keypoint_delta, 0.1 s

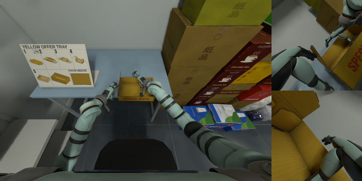R 12 539 460, -27 87 42, -46 -50 73, 81, tips 12 -31 88, 18 110 90, 3 111 91. L -133 482 324, 18 84 52, -27 55 -79, 81, tips 13 9 103, 17 -87 105, 4 -89 105. Base. Head 0 49. Camera 1371, 0 82 57, 100 0 0

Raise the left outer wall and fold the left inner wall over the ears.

R502510498496499507498494504t502500500m500500500 L508500522506500496525501488t500502500i501494498m500499500 B500500500
